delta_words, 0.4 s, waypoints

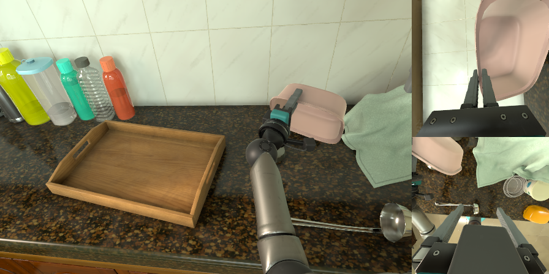R 399 294 430, 0 100 0, 99 0 -14, 80. L 204 410 607, 55 -8 83, 4 100 7, 7. Camera 609, -7 66 75, 99 10 0

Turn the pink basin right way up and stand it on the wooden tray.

R right 0 L left 28 up 22 near 12 tipaway 10 cw 2 tipleft 19 close 1
